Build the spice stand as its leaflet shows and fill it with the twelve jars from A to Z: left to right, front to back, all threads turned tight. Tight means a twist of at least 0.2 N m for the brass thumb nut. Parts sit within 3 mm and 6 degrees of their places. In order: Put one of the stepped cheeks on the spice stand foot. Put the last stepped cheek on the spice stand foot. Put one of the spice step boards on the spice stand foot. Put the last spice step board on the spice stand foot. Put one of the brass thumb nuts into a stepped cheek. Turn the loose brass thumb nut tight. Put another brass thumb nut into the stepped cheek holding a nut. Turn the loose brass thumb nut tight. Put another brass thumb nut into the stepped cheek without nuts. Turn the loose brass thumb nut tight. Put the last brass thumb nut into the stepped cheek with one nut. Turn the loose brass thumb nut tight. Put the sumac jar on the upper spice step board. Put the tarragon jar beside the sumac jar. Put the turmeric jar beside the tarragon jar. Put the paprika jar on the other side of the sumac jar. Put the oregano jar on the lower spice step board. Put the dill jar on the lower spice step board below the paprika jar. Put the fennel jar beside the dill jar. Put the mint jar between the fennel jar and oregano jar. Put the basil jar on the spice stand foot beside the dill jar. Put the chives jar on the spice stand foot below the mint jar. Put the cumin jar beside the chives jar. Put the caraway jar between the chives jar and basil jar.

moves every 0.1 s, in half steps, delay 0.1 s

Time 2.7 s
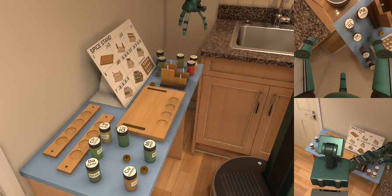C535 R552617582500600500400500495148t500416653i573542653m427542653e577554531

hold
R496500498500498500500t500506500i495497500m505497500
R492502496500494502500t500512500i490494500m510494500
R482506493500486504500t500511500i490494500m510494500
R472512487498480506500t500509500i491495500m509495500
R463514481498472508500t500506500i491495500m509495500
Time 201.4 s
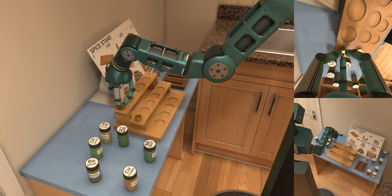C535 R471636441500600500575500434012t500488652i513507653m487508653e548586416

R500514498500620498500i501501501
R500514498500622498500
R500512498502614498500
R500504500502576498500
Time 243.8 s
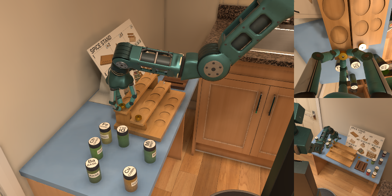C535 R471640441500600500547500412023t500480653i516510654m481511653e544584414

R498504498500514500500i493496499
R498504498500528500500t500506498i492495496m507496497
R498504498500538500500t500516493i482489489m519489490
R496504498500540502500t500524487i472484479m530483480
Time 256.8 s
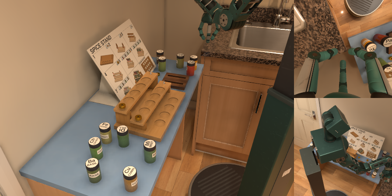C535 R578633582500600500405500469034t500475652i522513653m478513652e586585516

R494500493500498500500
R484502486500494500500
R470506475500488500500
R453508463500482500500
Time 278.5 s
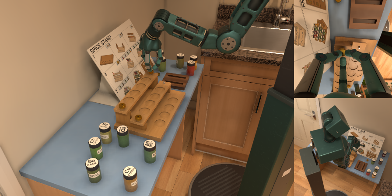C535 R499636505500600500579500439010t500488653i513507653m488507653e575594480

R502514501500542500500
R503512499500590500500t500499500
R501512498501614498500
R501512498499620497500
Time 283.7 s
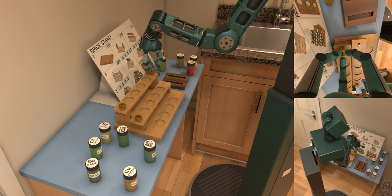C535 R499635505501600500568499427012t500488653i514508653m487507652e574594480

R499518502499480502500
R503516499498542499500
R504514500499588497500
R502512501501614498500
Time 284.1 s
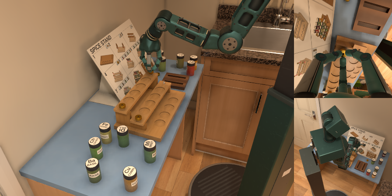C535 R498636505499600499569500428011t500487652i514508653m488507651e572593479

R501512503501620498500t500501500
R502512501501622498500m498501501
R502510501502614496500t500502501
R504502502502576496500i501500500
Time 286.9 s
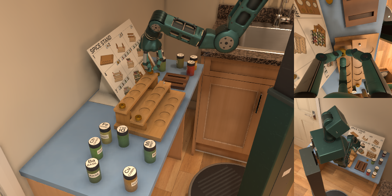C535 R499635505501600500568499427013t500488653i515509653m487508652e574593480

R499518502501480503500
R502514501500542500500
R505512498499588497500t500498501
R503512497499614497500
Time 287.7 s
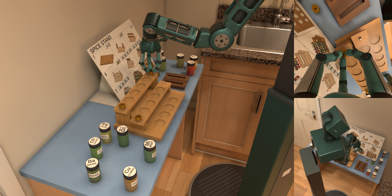C535 R498637506499600500494500400013t500489652i515509654m486508652e561587479

R503492499502524496500
R501492498499462497500
R503496499498412499500
R504498500500388500500
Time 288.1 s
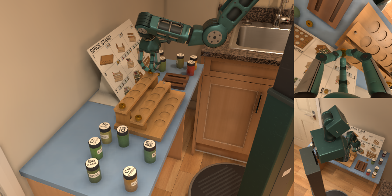C535 R498636505500600500484500401013t500488653i515509653m486508652e560587479

R504498502500384500500
R501498503500384500500
R499500502499390502500
R499500502501428503500
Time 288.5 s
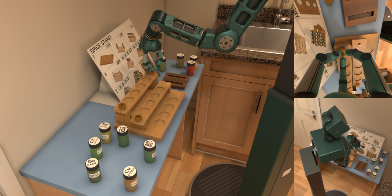C535 R499635505501600500560499420013t500488653i515509653m486508652e571593479

R499500502501472503500
R502500501
R503500499500500500500
hold
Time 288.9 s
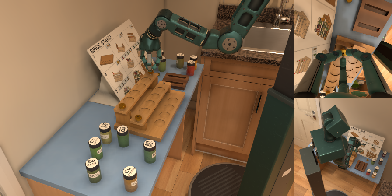C535 R499635505500600500582500443013t500488653i515509653m486508652e575594480

Rt500500499i496498499m503499500
hold
hold
hold
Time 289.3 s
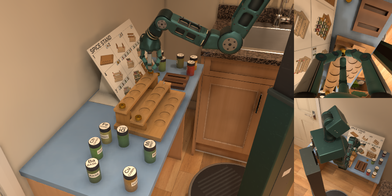C535 R499635505500600500582500443010t500488653i512507653m488507652e575594480

hold
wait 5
R500510500
R500518500500508500500
R502516501498546499500
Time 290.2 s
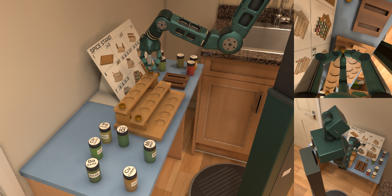C535 R499636505500600501581501441008t500488652i511506652m489506652e575594480

R500514500498588499500
R498514499501614498500
R498514499501620498500i502501501
R498512499501620498500i502501502
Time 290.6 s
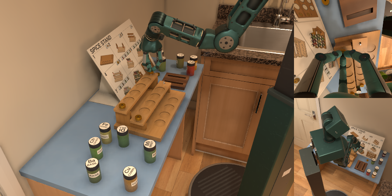C535 R499637505500600500524500403007t500488652i510506651m489506651e567591479

R499510502501612498500i502501502m499500501
R499502502501572498500
R499494502501522498500
R499494502501460498500
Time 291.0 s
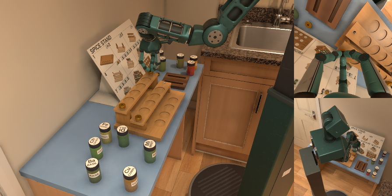C535 R499636505500600500474500403008t500488652i511506652m489506652e559586479

R500496500500414500500
R503498499500388500500
R504498500500382500500
R502500501500382500500
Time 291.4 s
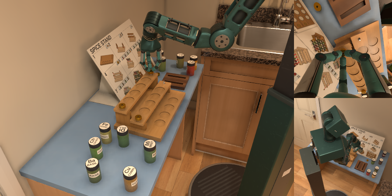C535 R499636505501600500542499409009t500488652i511507653m489506652e569592479

R499502502499390502500
R498510504501430503500
R501518503501478503500
R501516498500542500500
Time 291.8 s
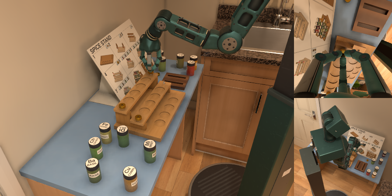C535 R498636506500600501581501442008t500488652i511506652m489506652e575594480

R501516498498590499500
R500514500498614499500
R500514500500620500500
R498514499501622498500
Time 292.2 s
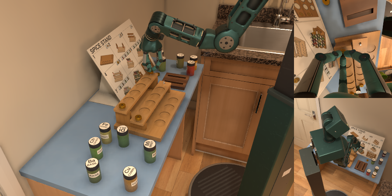C535 R499636505499600500535500406008t500488652i510506652m489506652e570592479

R498512499501614498500i502501502
R499504502501574498500i502501501
R499496502501524498500
R499494502501462498500
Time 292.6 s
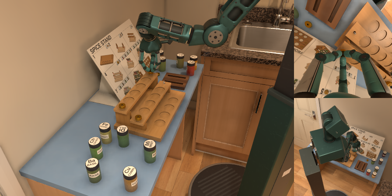C535 R499636505499600500474499403008t500488652i510506652m489506652e559586479

R500496500501414498500
R504498500500390500500
R504498502500384500500
R504498502500382500500
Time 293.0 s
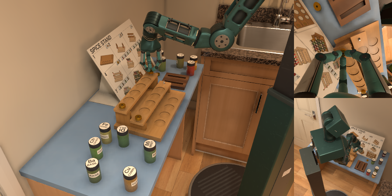C535 R499636505501600499532499405009t500488652i512507652m489507652e566590479

R499502502501390503500
R499510502501428503500
R499518502499478502500
R502514501500542500500
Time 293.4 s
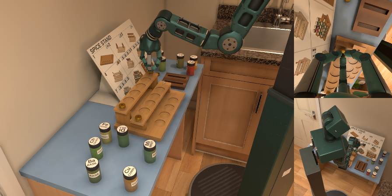C535 R498637505500600500582500442009t500488652i513507653m490506651e575594480

R502514501501590498500
R500512500501616498500
R499512502499622497500t500501500
R501512503501622498500t500502500i501500500
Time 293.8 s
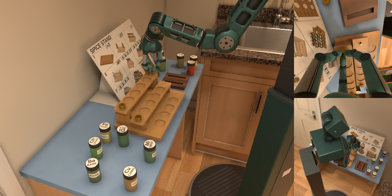C535 R498637505499600499525500403009t500487652i512507653m490506651e567591479

R501510503501612498500
R502502501501574498500t500502501
R502494501502526496500
R502492501501462498500t500499500
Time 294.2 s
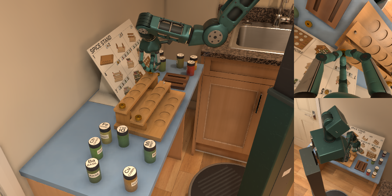C535 R498636505500600500474500403009t500489653i513508653m490506652e559586479

R503494499501414498500t500497499
R504498500500388500500t500498499
R504498502500384500500
R501500503500382500500t500501500
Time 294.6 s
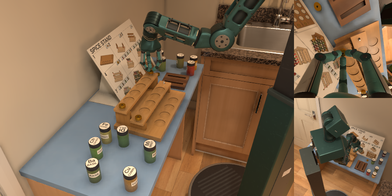C535 R499636505501600500542499409011t500487652i513508653m489506652e569592479

R499502502500390500500
R499510502499428502500
R502518501499480502500
R503516499500542500500
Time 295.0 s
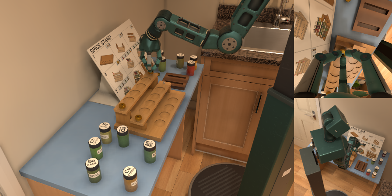C535 R498637505500600500581500442010t500488652i513508653m490506651e575594480

R503514499501590498500
R502512501501614498500
R502512501501620498500
R502512501501622498500i501500501
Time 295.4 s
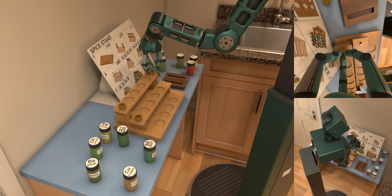C535 R498637505499600500525500403009t500488652i513508652m490506651e567591479

R502510501501614498500t500501501
R504502502501576498500
R504494502502524496500t500502501i501500501
R502494501500462496500t500500499
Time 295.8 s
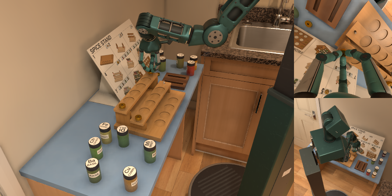C535 R498636505500600500474500403009t500489653i514508653m489506652e559586479

R500494500501414498500t500499499
R504498500500388500500
R504498500500384500500
R502500501500384500500
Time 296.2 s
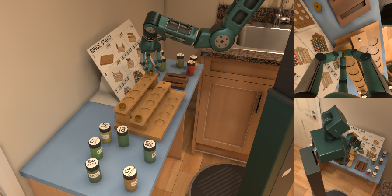C535 R499636505501600500543499409011t500488652i514508654m489506652e569592479

R499502502499390502500
R498510504499428502500
R501518503499480502500
R502514501500542500500
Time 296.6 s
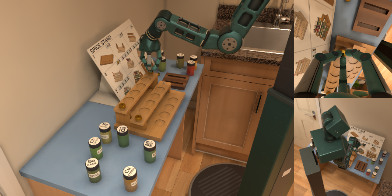C535 R498637505500600500582500443010t500488652i514508654m489506652e575594480

R504514500501590498500
R502512501501614498500
R502512501501620498500i501500500
R502512501501622498500t500501501m498501502
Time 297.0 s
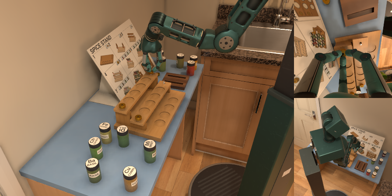C535 R498637505499600500536500407010t500487652i514508653m490506651e570592479

R502510501501614498500t500502501i501500501m497501502
R502502501502576496500t500503501
R502494501500524496500
R502494501499462497500
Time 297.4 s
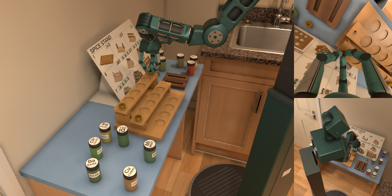C535 R498636505500600500474500403011t500489654i515509654m489506652e559586479

R503496499500414500500
R504498500500390500500
R504498500500382500500
R502500501500382500500
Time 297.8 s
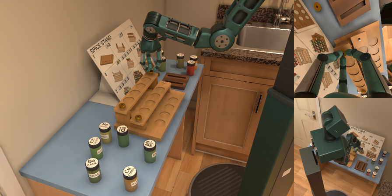C535 R499636505501600499533499405010t500490653i515508654m488507653e566590479

R499500502501390503500
R497500503501430503500
R499500502500472500500
hold
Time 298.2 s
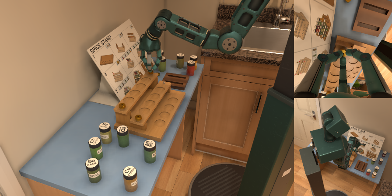C535 R498636505500600500582500443010t500490653i515508654m488507653e575594480

R503500499500500500500
hold
hold
Rt500497499i496498498m501499500
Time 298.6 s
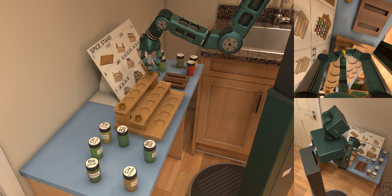C535 R499636505500600500582500443010t500490653i515508654m488507653e575594480

hold
Rt500498499
hold
hold
hold
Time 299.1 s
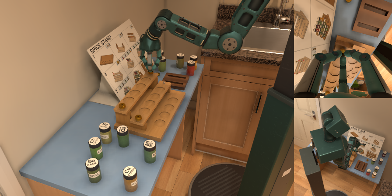C535 R499636505500600500582500443008t500488652i511506653m489506653e575594480

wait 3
R500510500
R500518500500508500500
R500516500500546500500
R501516498498588499500
R498514499498614499500
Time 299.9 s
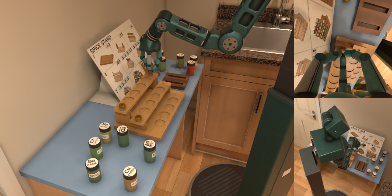C535 R499637505500600500575500434007t500488652i510506652m490506652e574594480

R498514499501620498500
R498514499501620498500i501501501
R499512502501612498500m498501501
R499504502501572498500
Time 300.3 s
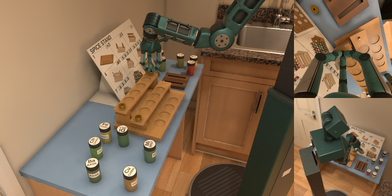C535 R499637505499600499504500400007t500488652i510506651m490506652e564589479

R499496502502524496500
R499494502501460498500
R500496500500412500500
R504498500500388500500
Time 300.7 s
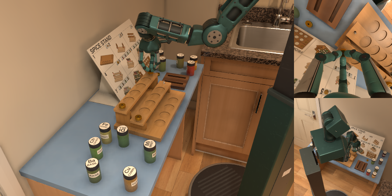C535 R498636505500600500492500400009t500488652i511506652m489507652e563589479

R504498500500382500500
R502498501500382500500
R499502502499390502500
R497510503499430502500
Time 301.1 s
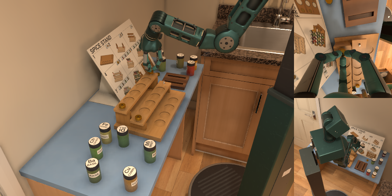C535 R499636505501600500568499427009t500488652i511506652m488507653e574593480

R499518502499480502500
R503516499500542500500
R503516499500588500500
R500514500501614498500t500501500
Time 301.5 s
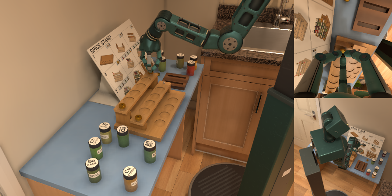C535 R499637505500600500569500428008t500487652i510506652m489506652e573593479

R500514500501620498500t500502500i502501501
R500514500501622498500
R499512502501614498500t500503500
R501504503501576498500t500503499m498501501
